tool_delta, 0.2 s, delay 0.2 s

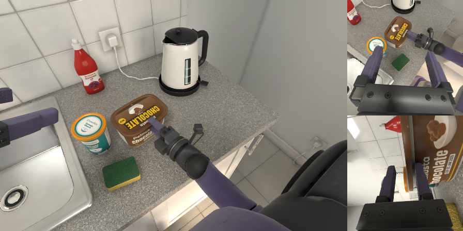R -60 441 330, -69 0 73, 0 100 0, 30. L -180 162 149, 35 50 79, 91 2 -42, 68. Camera 535, 0 77 64, 100 0 0

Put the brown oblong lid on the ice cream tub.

R500494488500500500500 L500500500
